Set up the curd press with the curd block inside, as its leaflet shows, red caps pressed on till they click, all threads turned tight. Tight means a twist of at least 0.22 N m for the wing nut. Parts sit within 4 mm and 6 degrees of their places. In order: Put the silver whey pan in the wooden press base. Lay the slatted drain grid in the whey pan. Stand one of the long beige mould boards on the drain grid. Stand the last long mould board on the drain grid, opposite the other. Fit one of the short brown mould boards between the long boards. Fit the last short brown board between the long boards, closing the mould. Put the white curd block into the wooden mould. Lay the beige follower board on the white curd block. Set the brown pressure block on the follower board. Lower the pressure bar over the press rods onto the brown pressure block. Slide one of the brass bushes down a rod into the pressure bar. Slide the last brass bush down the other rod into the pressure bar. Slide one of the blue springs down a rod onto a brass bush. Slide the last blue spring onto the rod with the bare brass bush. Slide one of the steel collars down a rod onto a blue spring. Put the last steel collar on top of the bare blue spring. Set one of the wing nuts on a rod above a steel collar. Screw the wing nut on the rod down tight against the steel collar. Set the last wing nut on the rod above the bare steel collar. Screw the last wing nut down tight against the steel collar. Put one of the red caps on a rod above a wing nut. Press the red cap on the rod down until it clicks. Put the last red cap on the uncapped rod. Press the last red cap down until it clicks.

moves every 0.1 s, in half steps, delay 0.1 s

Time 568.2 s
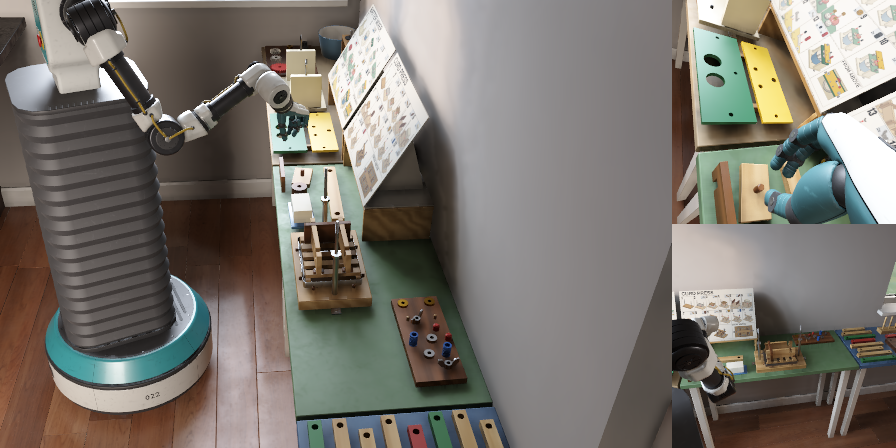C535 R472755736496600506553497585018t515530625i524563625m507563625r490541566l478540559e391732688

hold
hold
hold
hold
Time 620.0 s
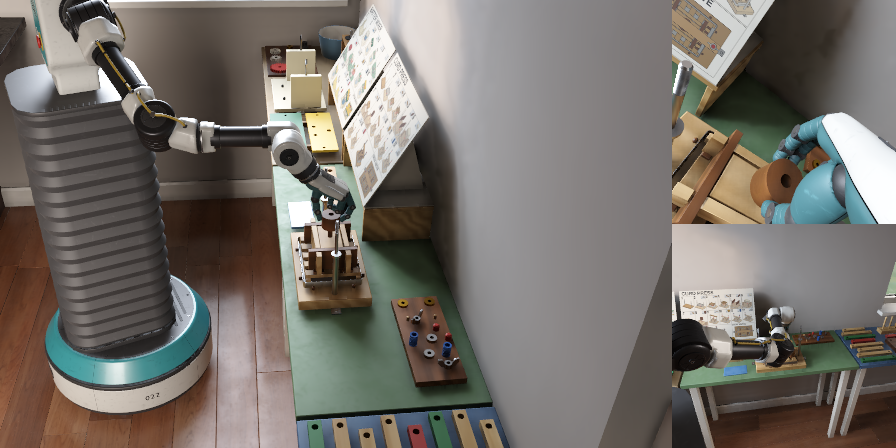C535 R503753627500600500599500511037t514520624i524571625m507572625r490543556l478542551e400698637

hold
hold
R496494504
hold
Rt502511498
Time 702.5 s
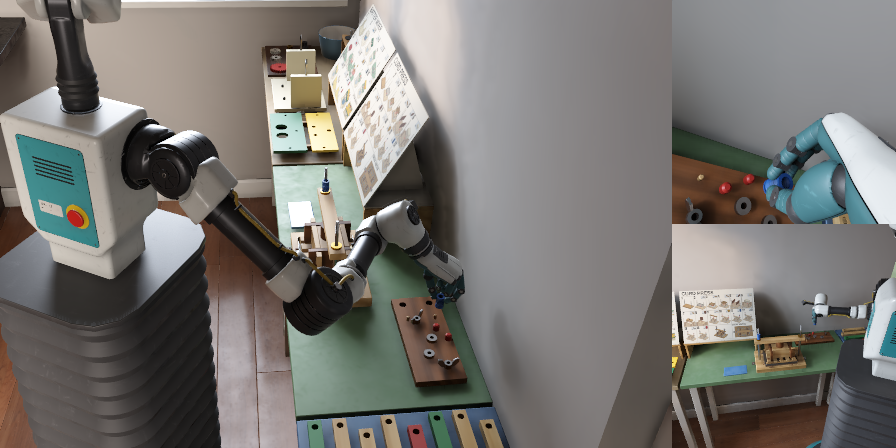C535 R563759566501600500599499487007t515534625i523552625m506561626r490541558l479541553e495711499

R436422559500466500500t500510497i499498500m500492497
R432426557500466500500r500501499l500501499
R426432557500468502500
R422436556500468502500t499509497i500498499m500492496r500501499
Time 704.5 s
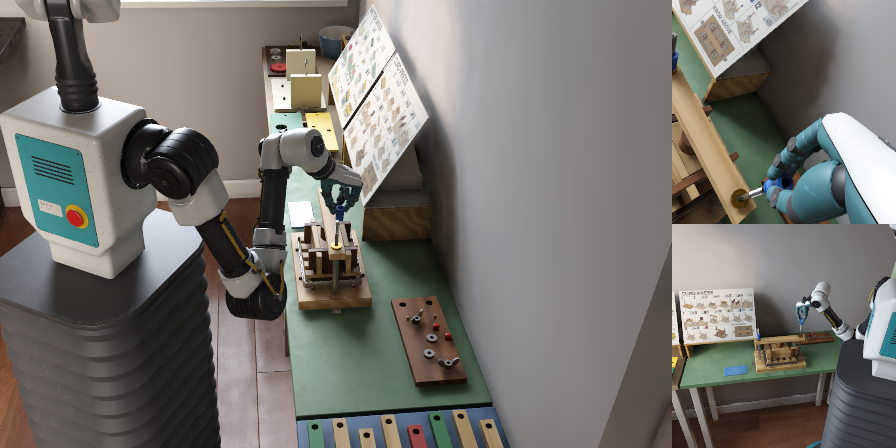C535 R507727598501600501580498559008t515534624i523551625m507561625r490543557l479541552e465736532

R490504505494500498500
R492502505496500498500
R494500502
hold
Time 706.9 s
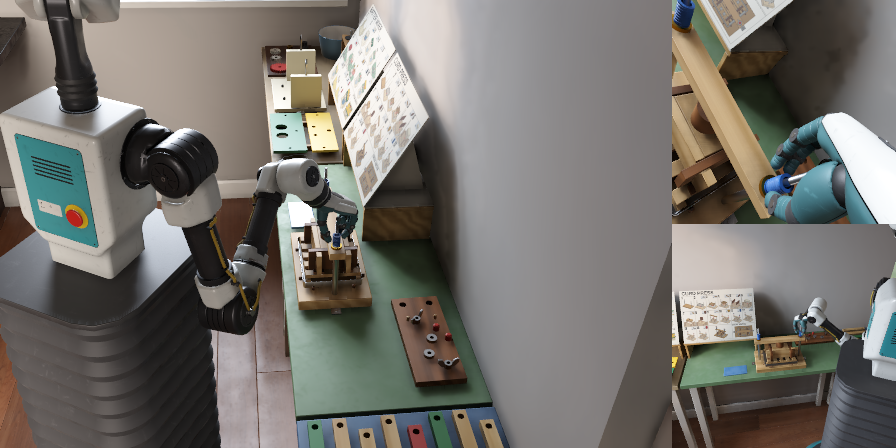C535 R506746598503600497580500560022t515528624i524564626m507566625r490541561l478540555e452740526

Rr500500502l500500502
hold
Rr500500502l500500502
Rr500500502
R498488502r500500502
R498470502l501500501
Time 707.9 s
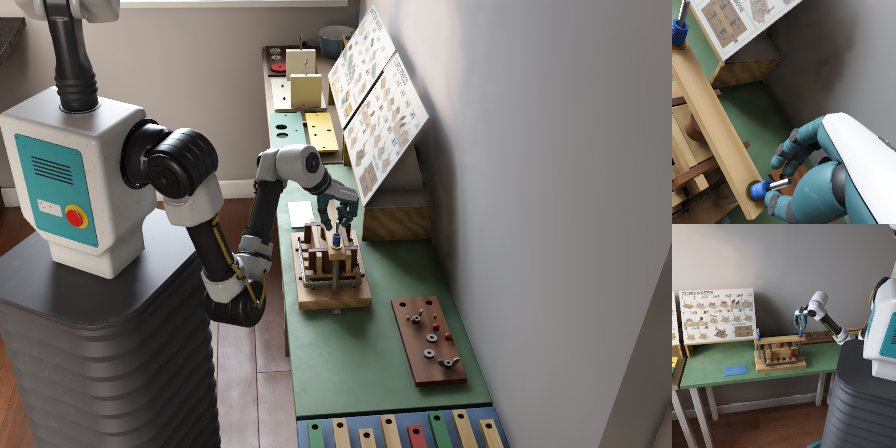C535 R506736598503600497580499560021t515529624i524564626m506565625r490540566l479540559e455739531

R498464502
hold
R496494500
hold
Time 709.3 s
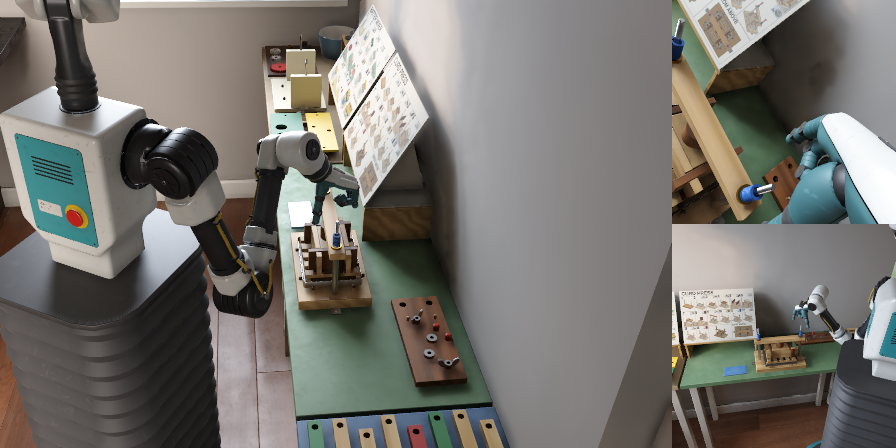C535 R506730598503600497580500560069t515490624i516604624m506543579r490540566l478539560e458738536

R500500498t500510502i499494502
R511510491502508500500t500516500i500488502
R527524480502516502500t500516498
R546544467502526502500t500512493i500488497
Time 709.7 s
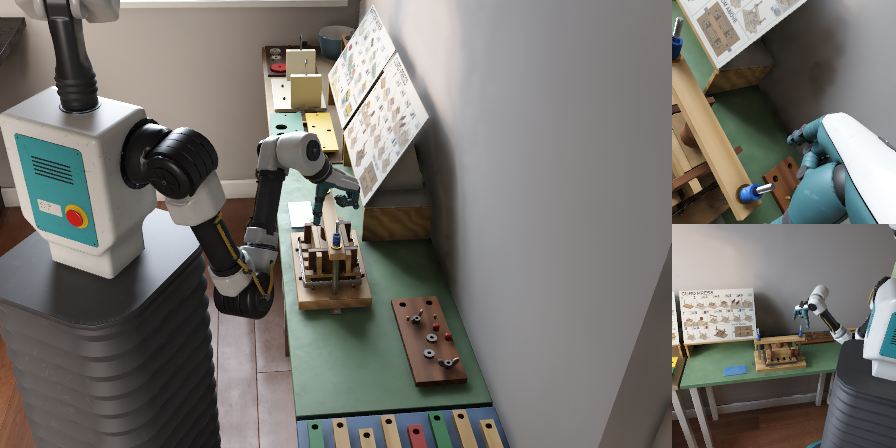C535 R506731598503600497581499558061t515496624i515600625m506544574r490540566l478539560e460738534

R559556458504532502500t501511486i500490491
R567566453504538502500t501510486i500488485
R569568451504538502500t501512489i501489485
R571570451504540502500t500506495i501490491
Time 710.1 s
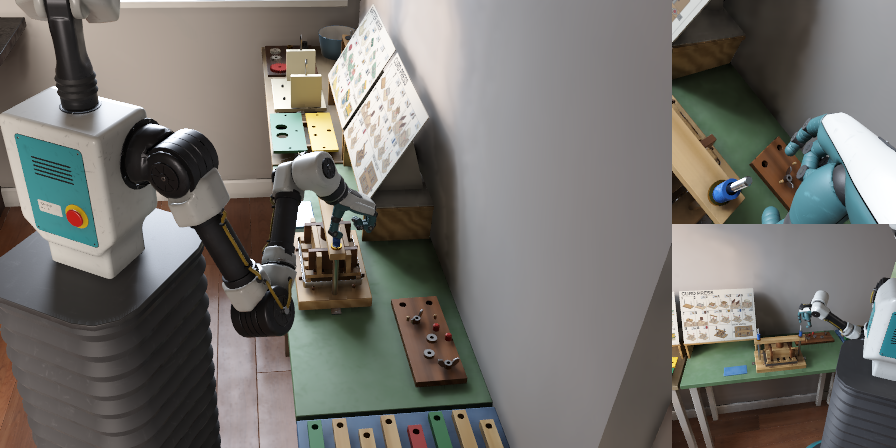C535 R518742590501600499592500540035t516513612i515583617m506544574r490540566l478539560e471733515

R571570451506540500500t500504498i500501501
R571568451506540500500t501505498i500501502m500500499r500500499l501500499
R571568451504540500500t501503499i501498498m500499500r500500501l501500500
R573568451504540500500i501492496
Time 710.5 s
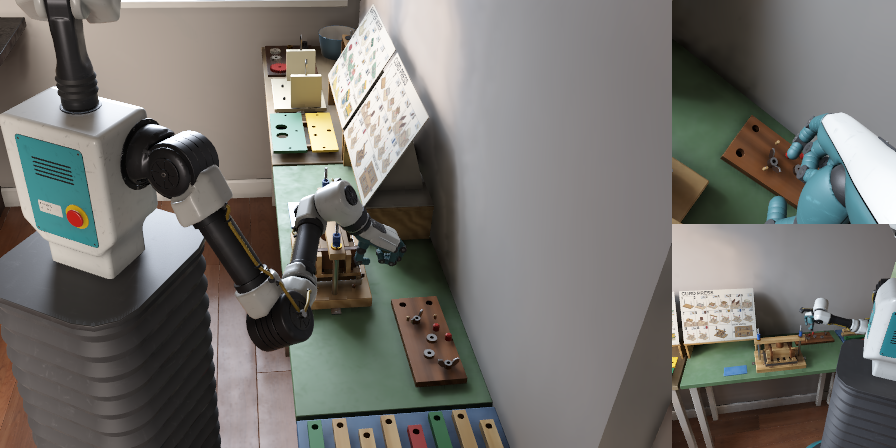C535 R534758579500600503599500510024t517522606i516578611m506544574r490540565l479539559e481724500

R571570451504540500500t499497501i499502500m500500501r500500501
R571570449504540498500t500503500i500500499m500500499r500501499l500500499
R569568451504540498500t500501500i501497499m500501500r500501500l499500500
R567564453504538498500t500499500r500500499l500500499
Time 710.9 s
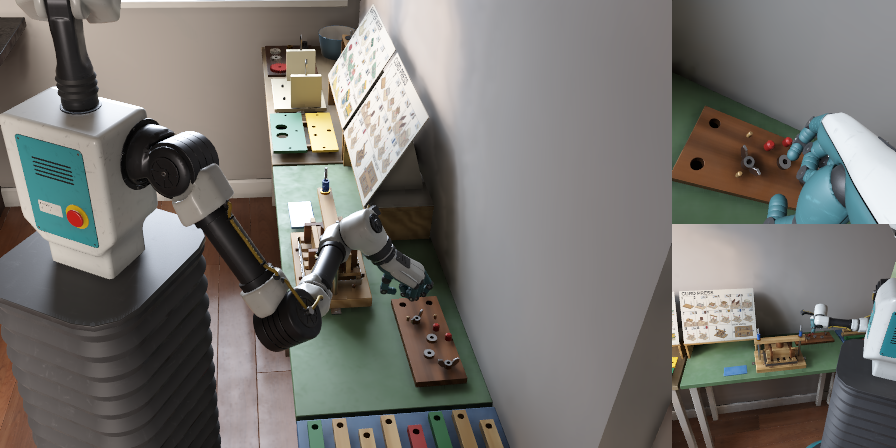C535 R547771570500600505599501486023t516522606i516576609m506543574r490540566l479539559e482723500

R561558458504534498500t500500499i501493498m500500498r500500498l500500498
R546544469504526498500t499500500i500499500m500500501r500499500l501500500
R529530480502518498500t500504500i500498500m500500499r500500499l501500500
R513514489t500500501i499502501m500500502r500500501l500500502
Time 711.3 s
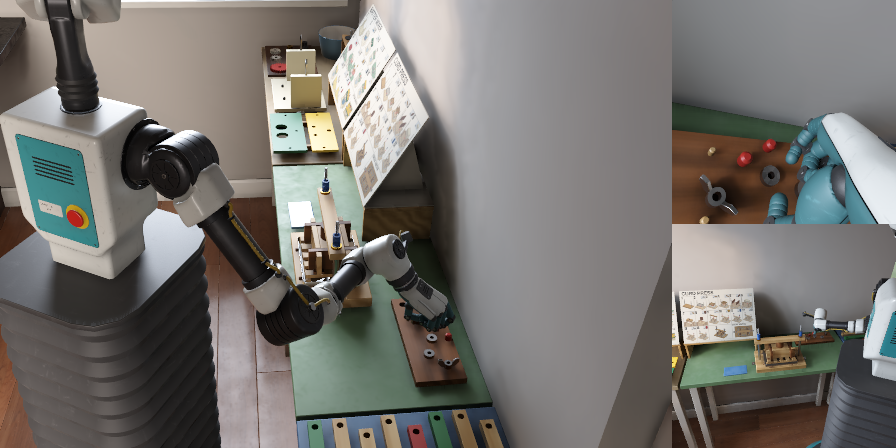C535 R560784561502600508593501462018t516523606i517569607m506544573r490540565l479539558e483724506

R504502498m500500501
Rr500500501
hold
hold
R498510502
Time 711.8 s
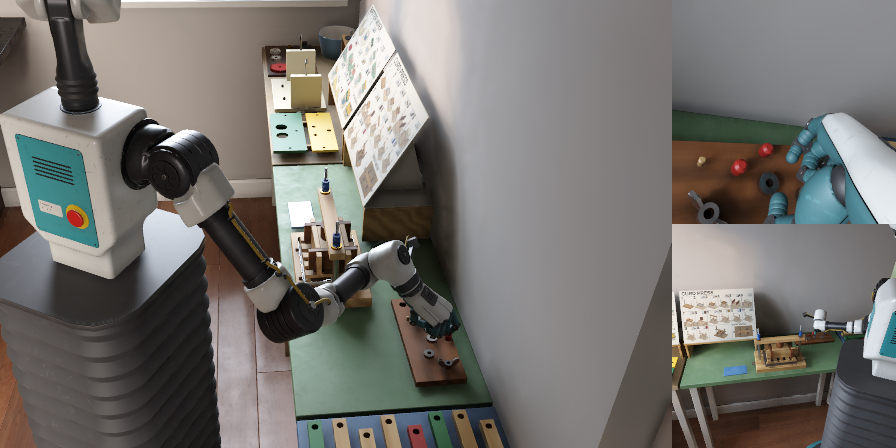C535 R562786560503600508592500460019t517523607i517571607m506544574r490540566l478539560e483725506

R500524504
R500530504500502500500
R500526504
R498524502
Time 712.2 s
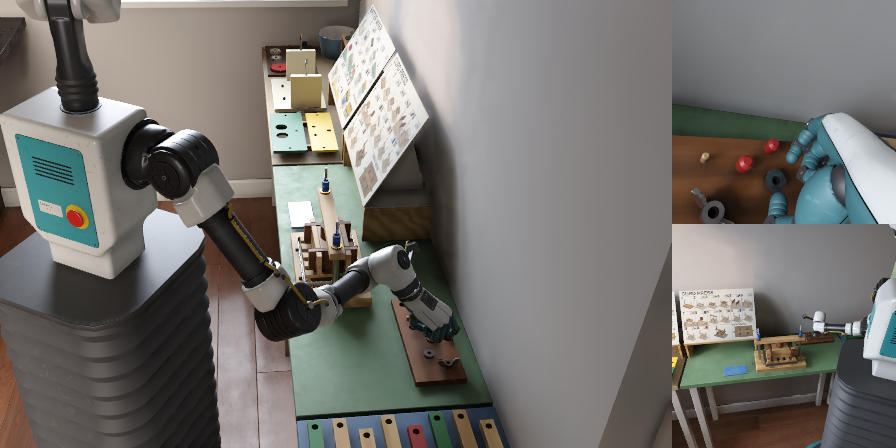C535 R562790561503600508591500460019t517523607i517571607m506544574r490540566l478539560e481727510

R498520500
R498510500
hold
hold
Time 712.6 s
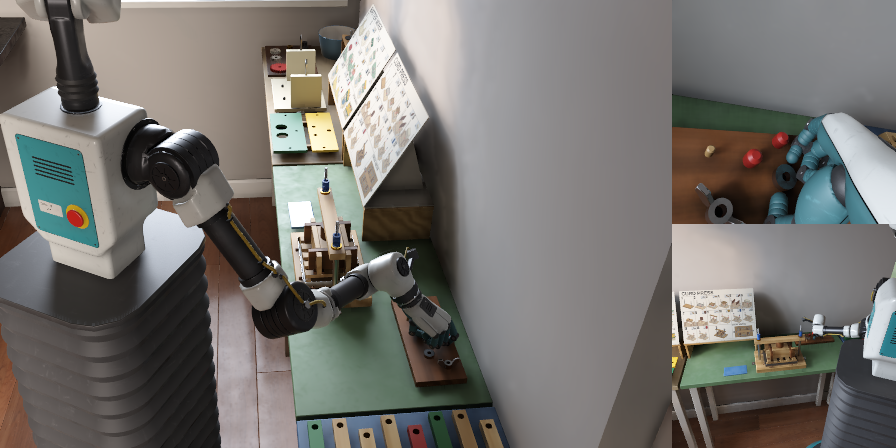C535 R562794561503600508591500460019t516523606i517570607m506544574r490540566l478539560e480728512

Rt501505500i501495500
hold
hold
Ri500495500
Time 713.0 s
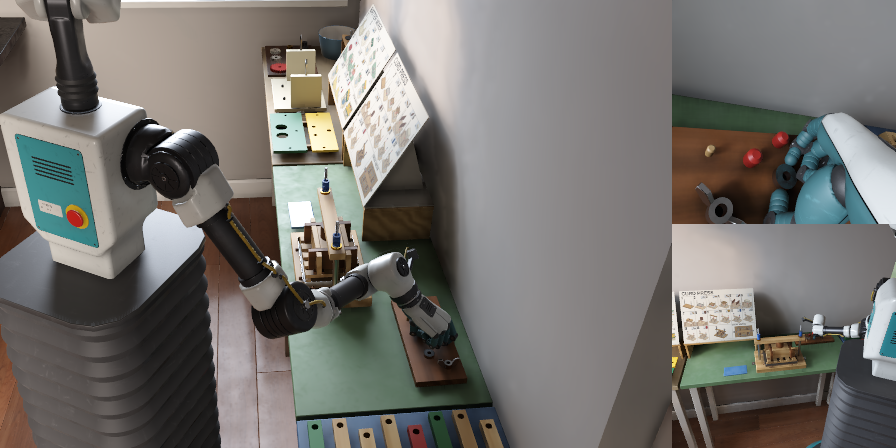C535 R562794561503600508591500460013t517527606i518566607m506544574r490540566l478539560e480728512

hold
Rt500497500i500495500
Rt500499500i500499500
Rt500502499i500498499m500500498r500500498l501500498
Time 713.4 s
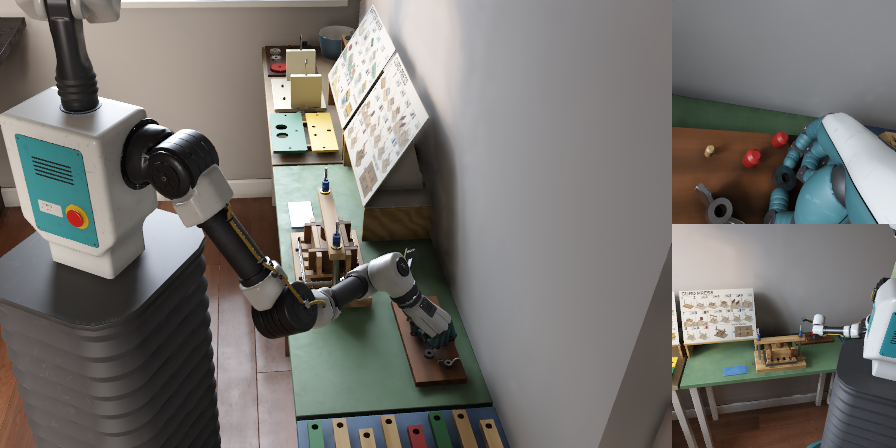C535 R562794561503600508591500459012t517526606i518563608m506544574r490540566l478539560e480728512

Rt500506498i500498498m500500497r500500497
Rt500505498m500500497l501500497
Rt501505499i501495499m500500497r500500497l501500497
Rm500500497r500500497
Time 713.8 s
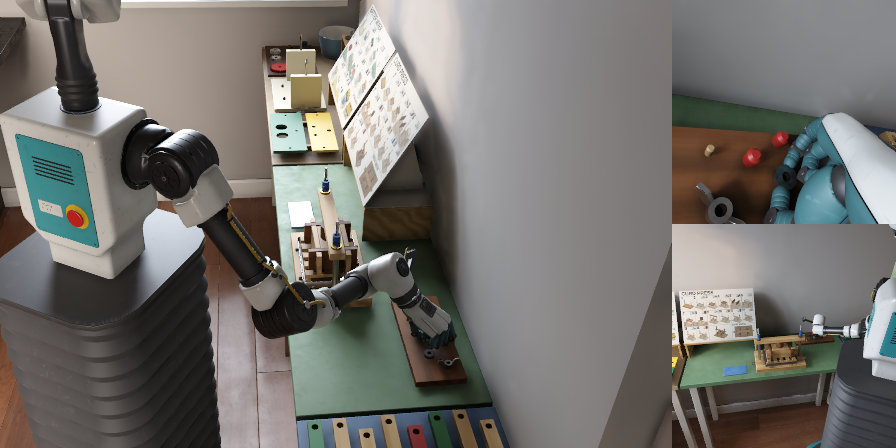C535 R562794561503600508591500459009t517529606i518563607m506544571r490540563l479539557e480728512

Rm500500497r500500497l500500498
Rm500500497r500500497l500500498
Ri501495498m500500497l500500498
R498496502m500500497r500501497l500501498
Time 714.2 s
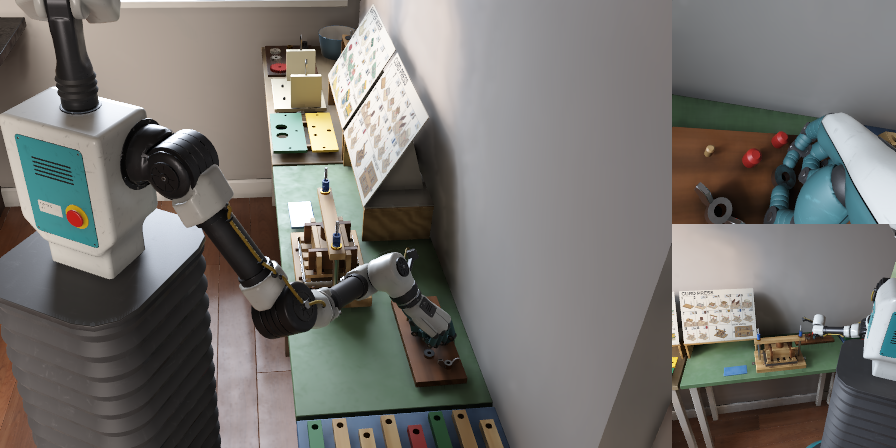C535 R562794561503600508591500459009t518529607i518563608m506544567r491540559l479539554e480728512

R496478502
R488456505t500503498m500500497l500501498
R465434516
R438426528m500501498r499501499l500501499
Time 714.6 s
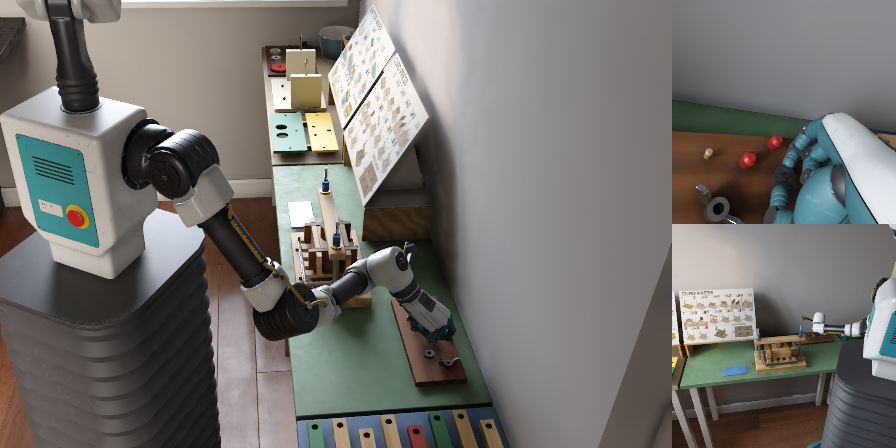C535 R561789561503600508591500459009t518530607i518563608m506544564r491541557l479540552e481727509

R423422544
R419422552
R426424559r500501499l500501499
R429426567
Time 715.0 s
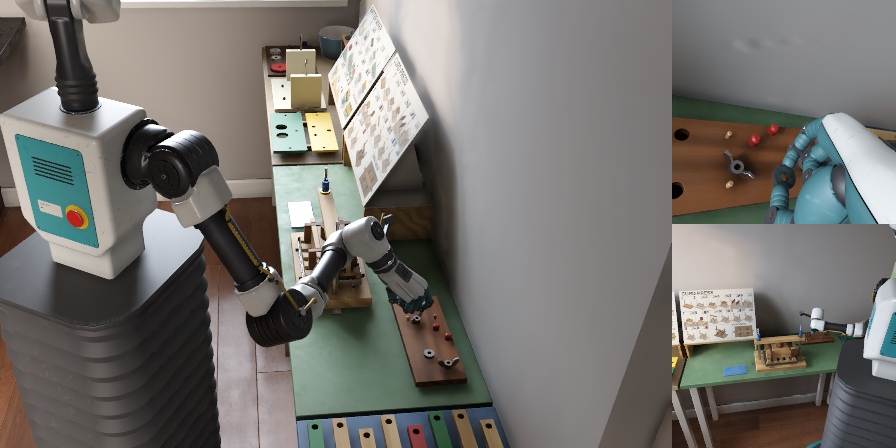C535 R546774569504600508591500459009t518530607i518563608m506545563r490541557l478541551e478728507

R435428575498500500500
R437430579
R440432584
R442434586
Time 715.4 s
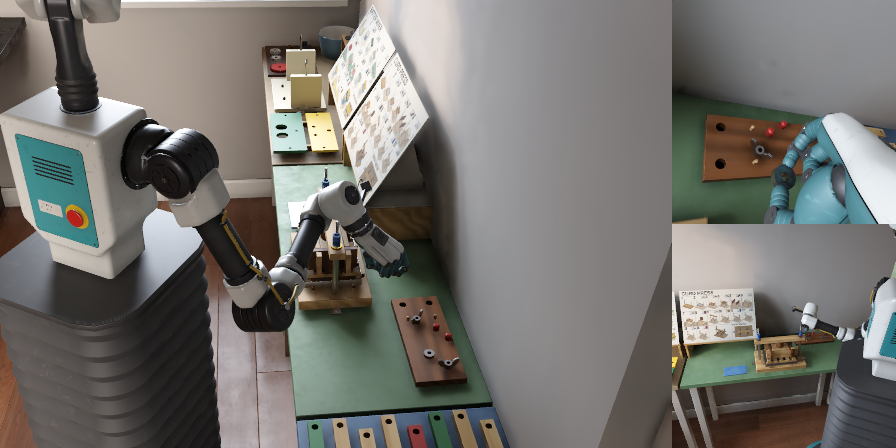C535 R533760584504600507591499459009t518530607i518563608m506545563r490542556l478542551e470735521

R444438590
R448442592
R451444596
R453446598
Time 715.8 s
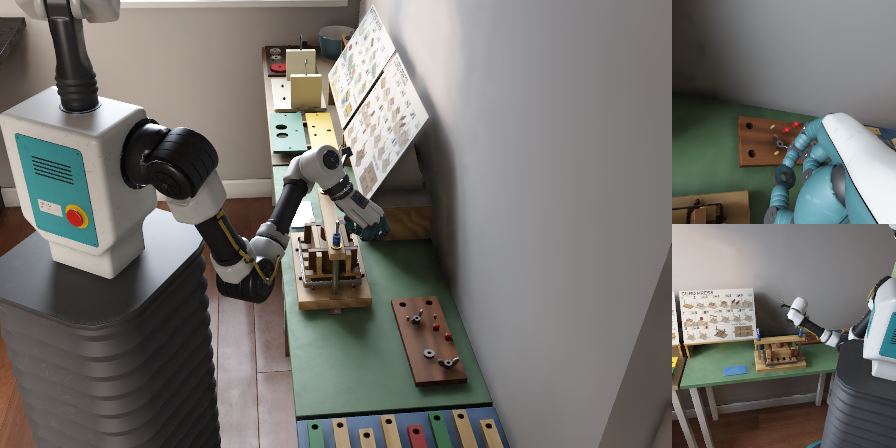C535 R523749601504600507591499459009t518530607i518563608m506545563r490542556l478542551e459736545

R455448601
R457452601
R457456603
R457460603
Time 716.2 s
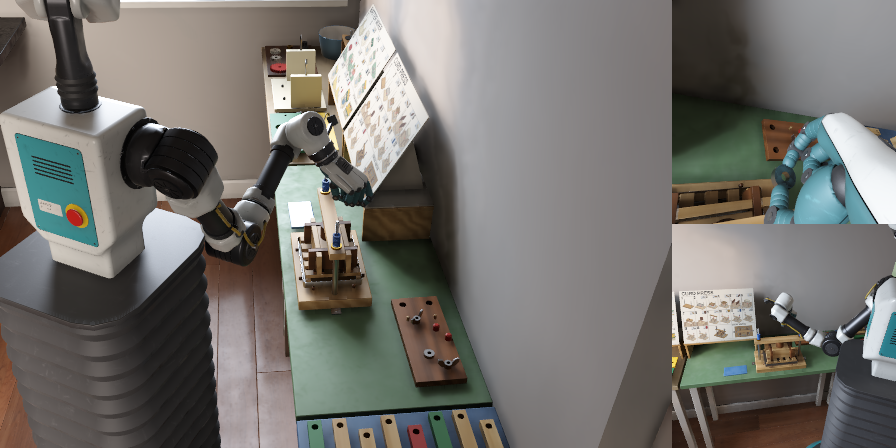C535 R514739622504600507591499459009t518530607i518563608m506545563r490542556l478542551e450729567

R457466605
R457474607500500500500
R459486603
R461496595
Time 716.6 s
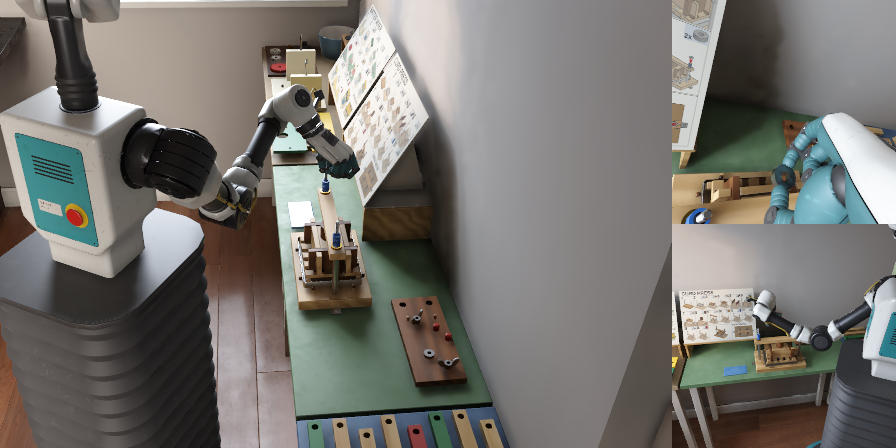C535 R506734643504600506591499459009t518530607i518563608m506545563r490542556l478542551e445717584

R467502570
R473506546
R485504521
hold
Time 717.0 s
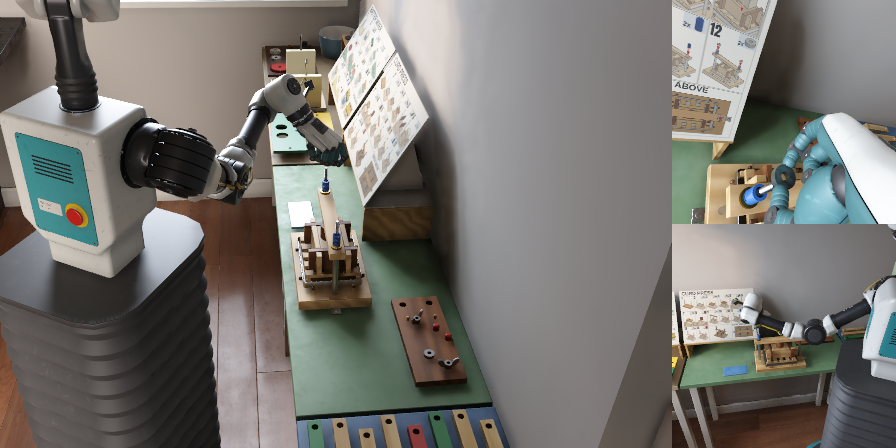C535 R500735656504600506591499459009t518530607i518563608m506545563r490542556l478542551e443707592

hold
hold
hold
hold
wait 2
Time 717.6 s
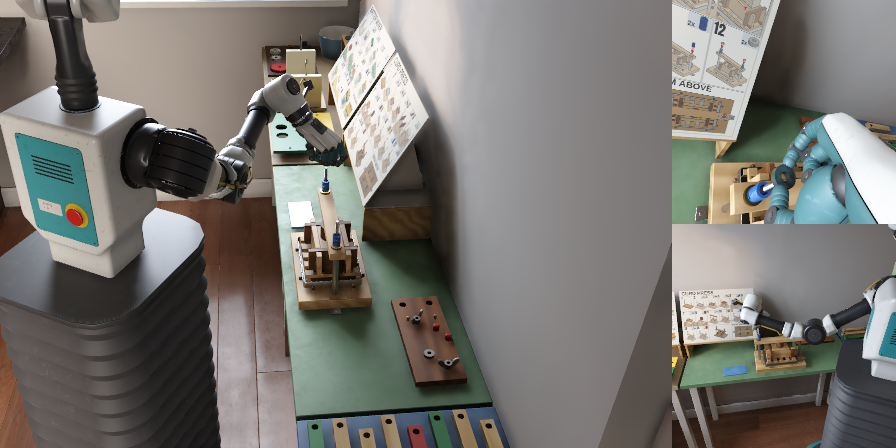C535 R500735657504600506591499459009t518530607i518563608m506545563r490542556l478542551e443707593

R496502496498500500500
R496506494
R496506494498500500500
hold
R496496498
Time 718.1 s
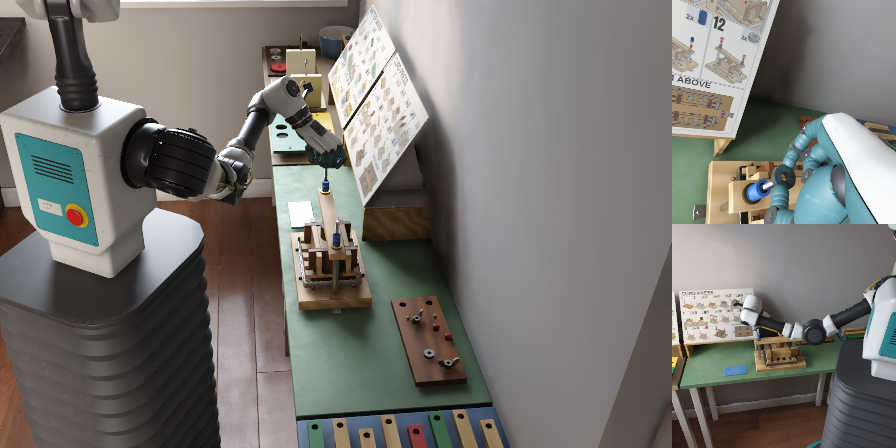C535 R500736656503600505591499459009t518530607i518563608m506545563r490542556l478542551e443707592

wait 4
R498500500
R498506500
R498508498
R498508498
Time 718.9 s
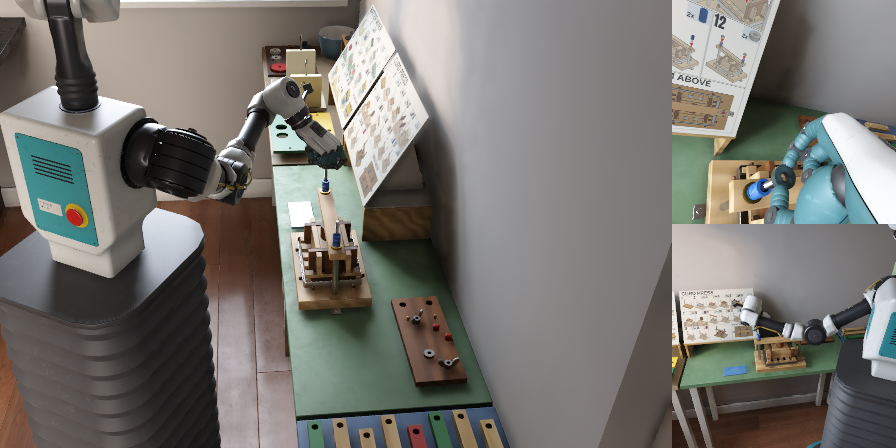C535 R500738656503600505591499459009t518530607i518563608m506545563r490542556l478542551e443708592

R498506498
R498506498
R496504498
hold
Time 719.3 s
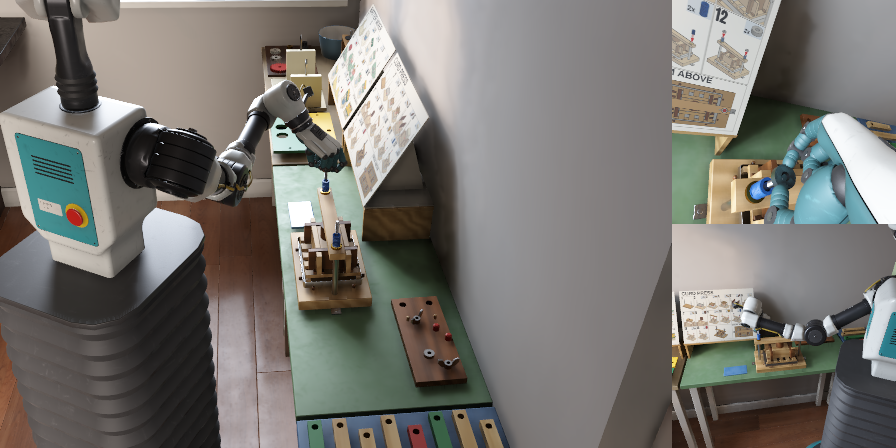C535 R500739656503600505591499459009t518530607i518563608m506545563r490542556l478542551e443708592

hold
hold
R498508498
R498522498
R498528498
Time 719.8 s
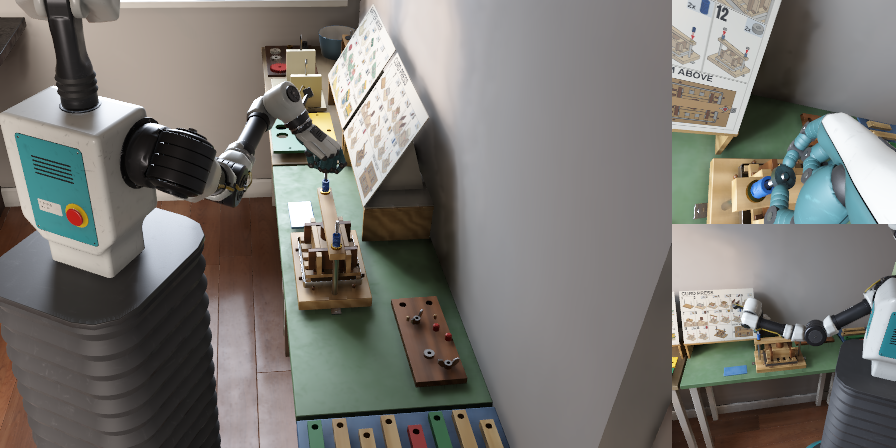C535 R500740656503600505591499459009t518530607i518563608m506545563r490542556l478542551e443708592

R496524500
R496518500
R498514498t501502499i500496498r500501500
R498506498t500501499i500498499
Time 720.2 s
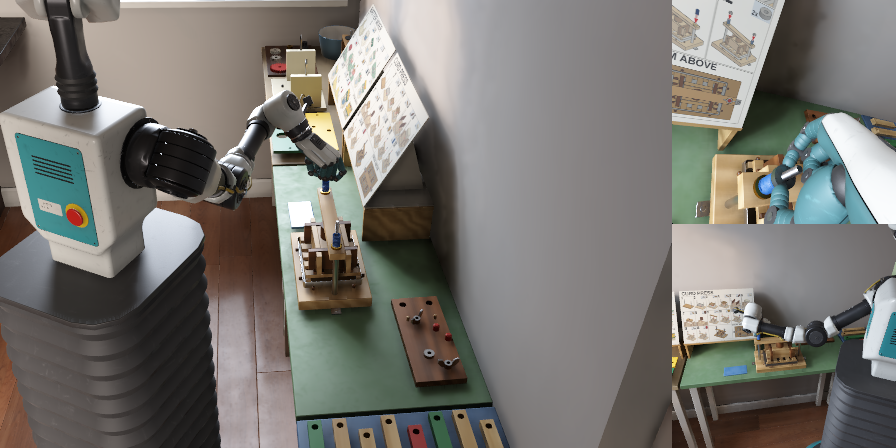C535 R500746656503600505591499459009t518530607i518563608m506545563r490542556l478542551e443709591

Rt500499500i500501500r500499500
Rt499496500i500503500r500499500
Rt499495501i500504500
hold
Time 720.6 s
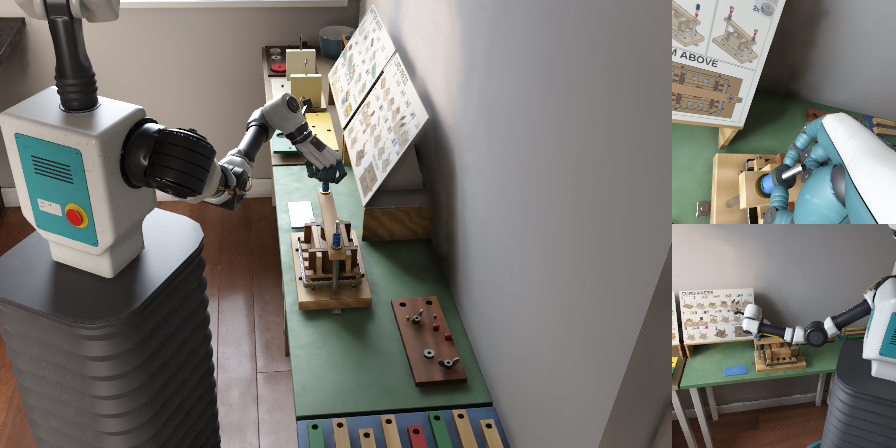C535 R500747656503600505591499459013t518527606i518565608m506545563r490542556l478542551e443710590

Rt500499500m500499503r500499502l500499502
Rm500499507r500499506l500499503
Ri499501500m500498507l501498506
Rm500500506l501499503
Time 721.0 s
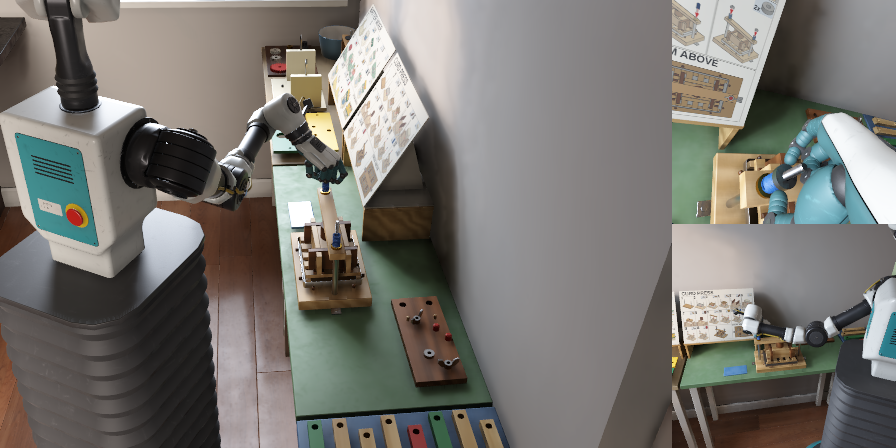C535 R500747656503600505591499459016t517525607i518568608m506544566r490541558l478541552e443710590

Rm500500505r500500502
Rr500500502l500500502
hold
Rr500500502
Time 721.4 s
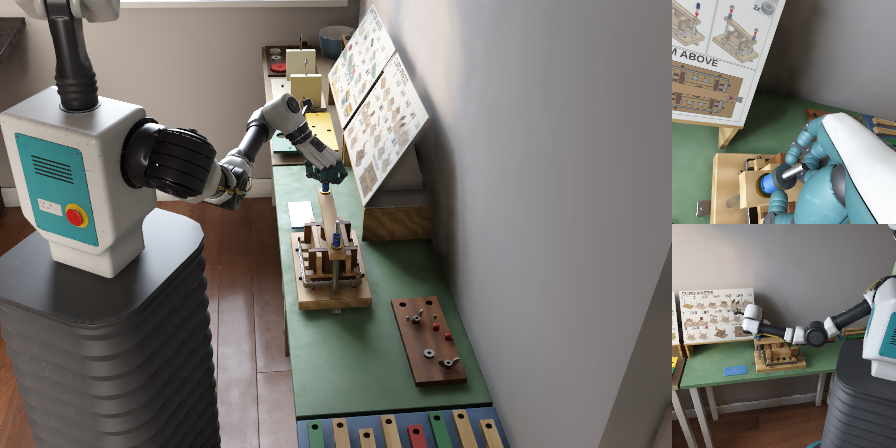C535 R500747656503600505591499459016t517525607i517568608m506543573r490541563l479540556e443710590

R498484498r500500502l500500502
R498464498m500500501
R498438500r500500502
R496418500
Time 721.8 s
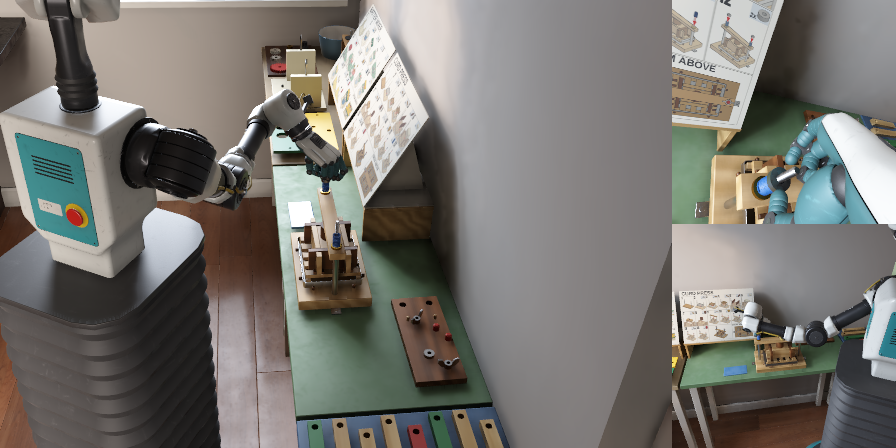C535 R500742656503600505591499459016t517525607i517569608m506543574r490541565l478540559e443709591

R514410501500504500500t500498500i500502500l501499501
R544418503498510500500
R576428503498516500500
R594440501500520500500
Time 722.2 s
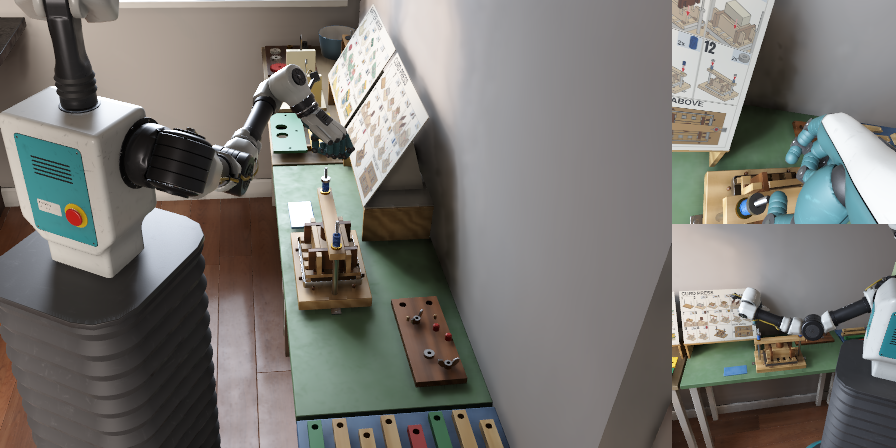C535 R507726657504600504589499454018t517524607i517570608m506543574r490541566l479539560e450700596

R604452491502522500500
R603468477502522498500
R597486457500522498500
R584508438500520500500
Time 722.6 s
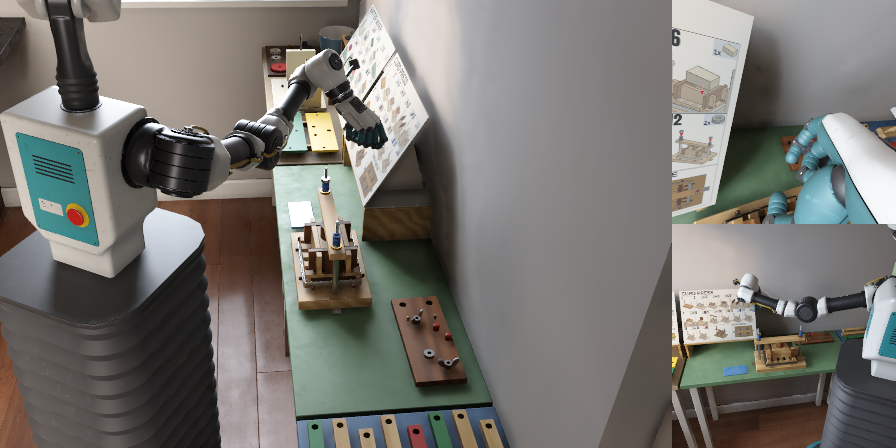C535 R526720654504600504582499443019t517523607i517570608m506543574r490541566l479539560e461689599

R569526423502520500500
R556542412502520498500
R544548409502522498500
R535552405500522500500
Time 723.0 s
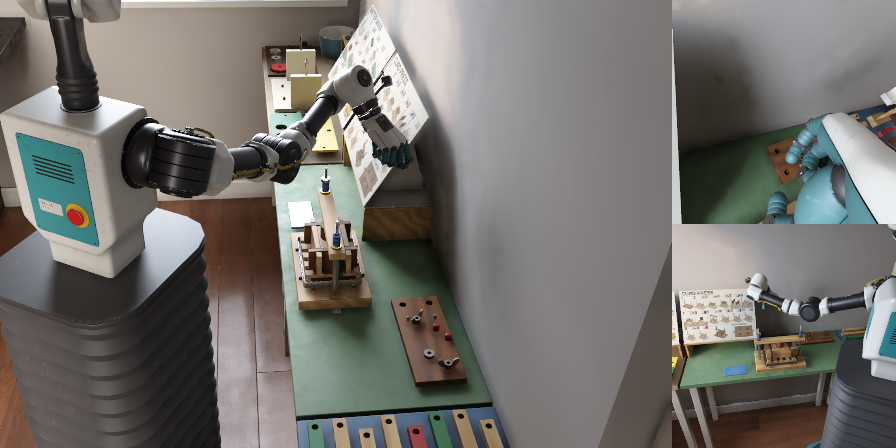C535 R540726639505600505573499432019t517523607i517570608m506543574r490541566l479539560e471694592

R529554406500522500500
R525556404500522500500
R521556404500520498500
R519556404500520500500
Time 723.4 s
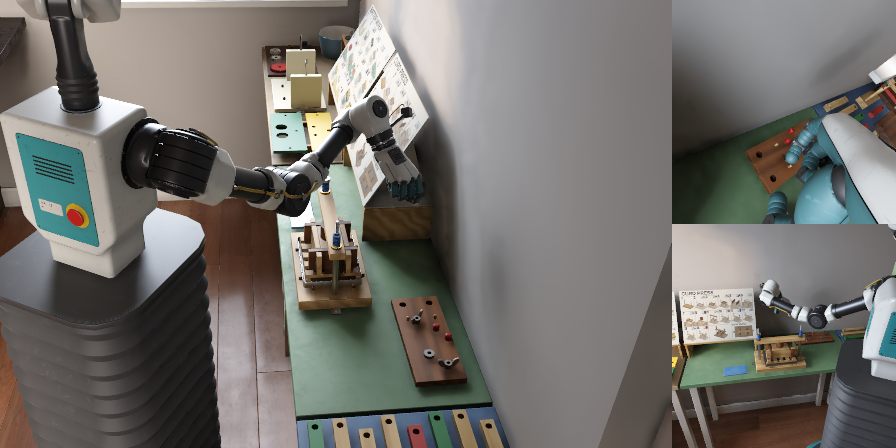C535 R548740618506600504560500420019t517523607i517570608m506543574r490541566l479539560e477709577

R517560403500522500500
R515558405500522500500
R513558405500522500500
R513558405500520500500
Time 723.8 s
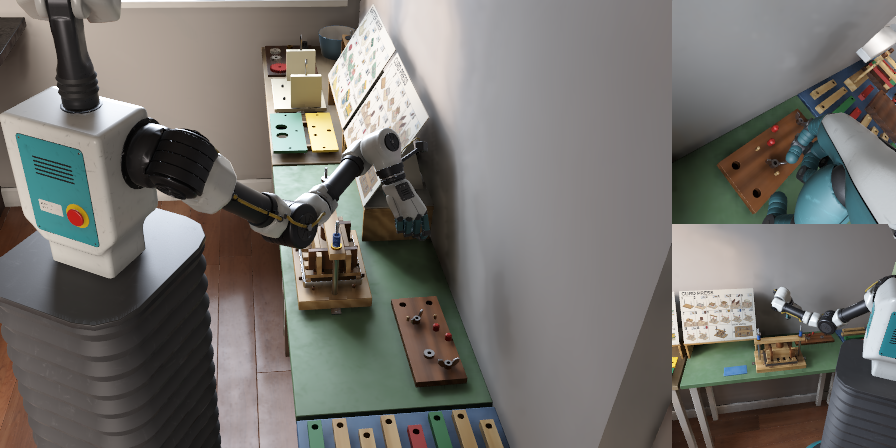C535 R551751601507600504550500413019t517523607i517570608m506543574r490541566l479539560e480717566

R513560405500520498500
R513560405500522498500
R511558403500522500500
R511558403500522500500
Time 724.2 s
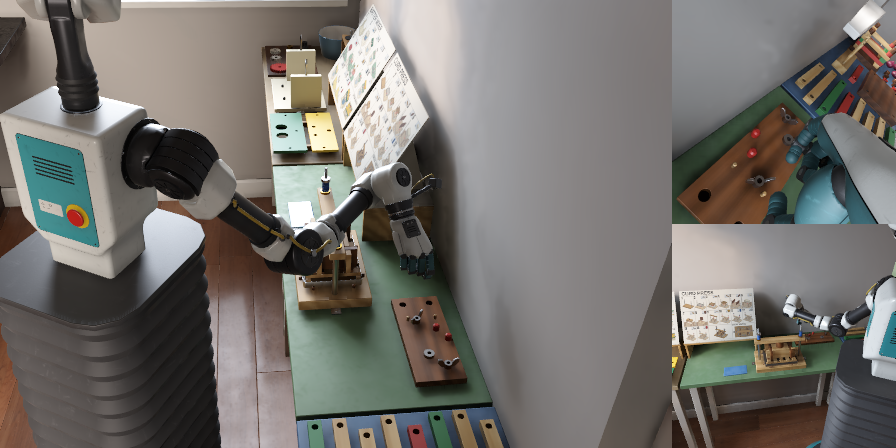C535 R554763582508600503536500407019t517523607i517570608m506543574r490541566l479539560e483723551

R509558403500520500500
R509560403500522500500
R508558407500520500500
R508554411500520500500
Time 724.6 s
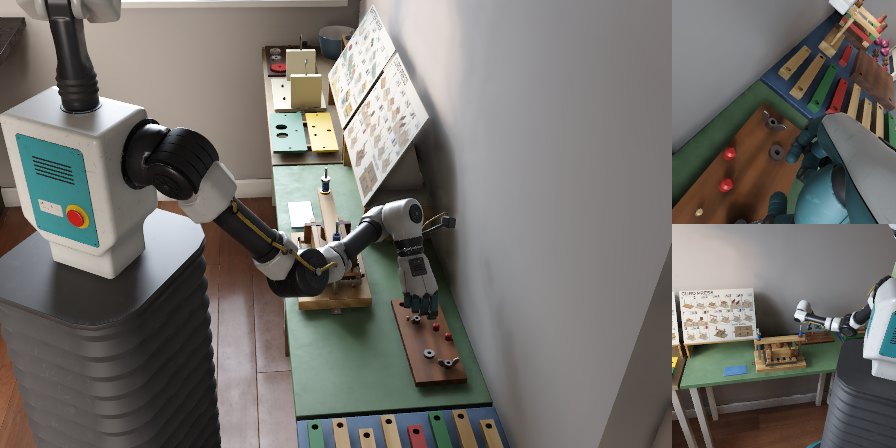C535 R557778561508600502520500402019t517523607i517570608m506543574r490541566l479539560e486725533

R505546425500516498500
R504532446500512498500
R500518468500508500500
hold
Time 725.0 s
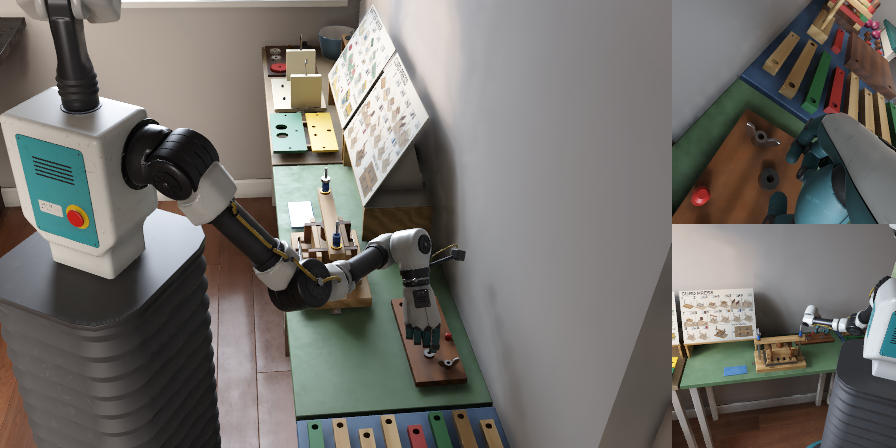C535 R559785549509600501512500401019t517523607i517570608m506543575r490541566l479539560e487725526

hold
R498496500
hold
R498498500
R498510500
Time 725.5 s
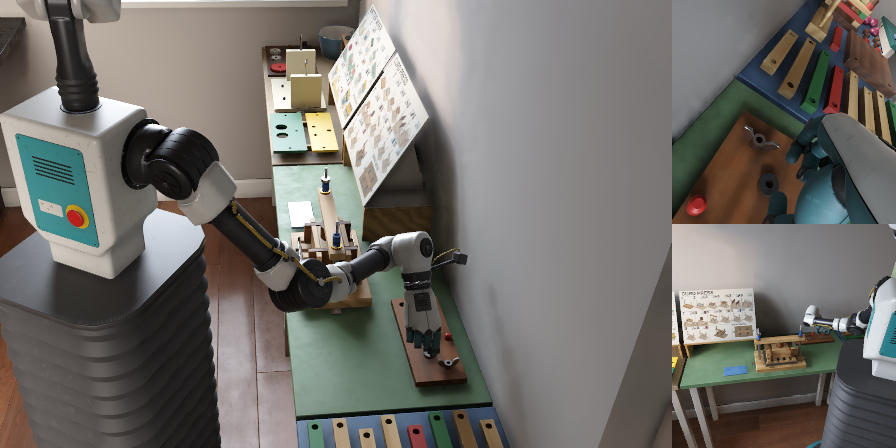C535 R559786548509600501511500401019t517523607i517570608m506543575r490541566l479539560e487724525

R500524500
R500530500
R500528500
R498524500
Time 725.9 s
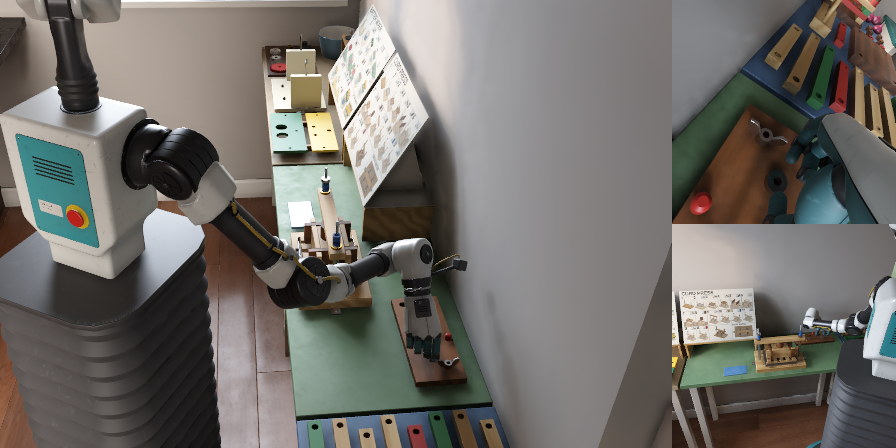C535 R559791548508600501511500401019t517523607i517570608m506543575r490541566l479539560e486725529

R498520500
R498510500
hold
hold
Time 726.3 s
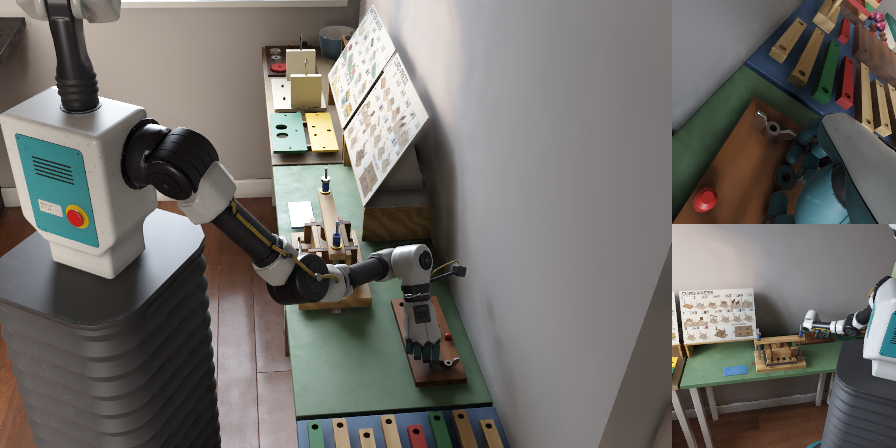C535 R559794548509600501511500401018t517523606i517570607m506543575r490541566l479539560e486725531

Rt500505500i500495500
hold
hold
Ri500495500
hold
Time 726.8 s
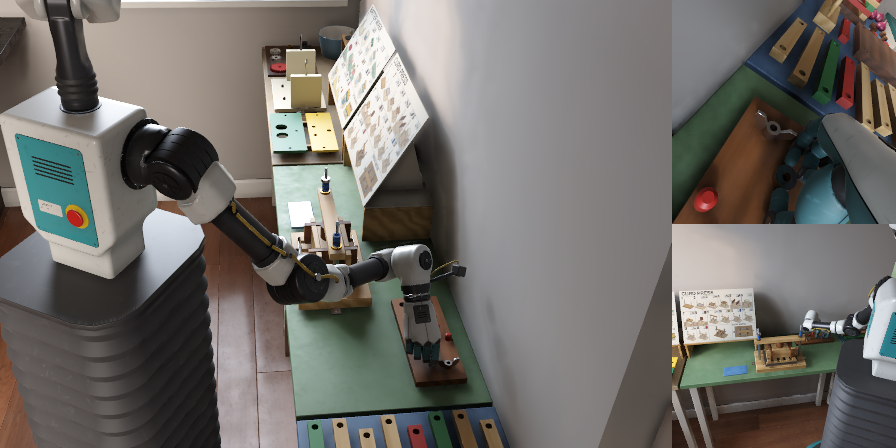C535 R559794549509600501511500401013t517527606i517566607m506543574r490541566l479539560e486725531

Rt500502500i500495500
Rt500501500i500500501
Rt500501499i500499499m500500499r500500499l500500499
Rt500503498i500497498m500500497r500500497l500500497
hold
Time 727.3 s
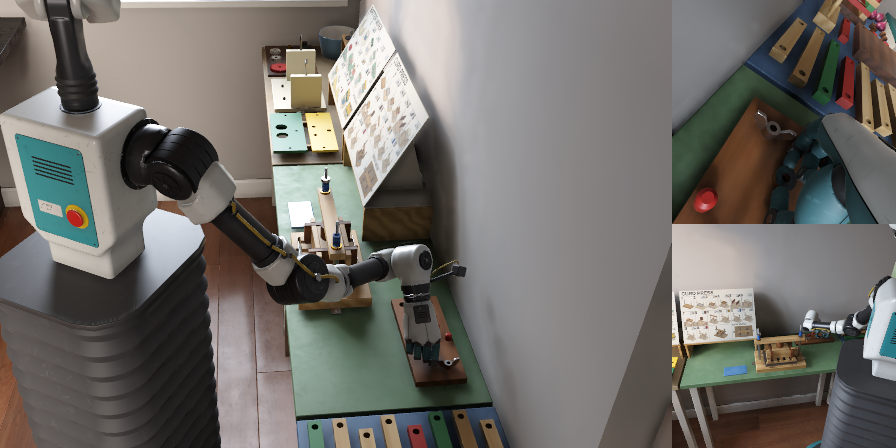C535 R559794548509600501511500401010t517528606i518563607m506543574r490541566l479539560e486725531

Rt501504499i501495499m500500497r500500497l501500497
Rt500503499m500500497r500500497l501501497
Rm500500497
Rm500500497r500500497l500500498
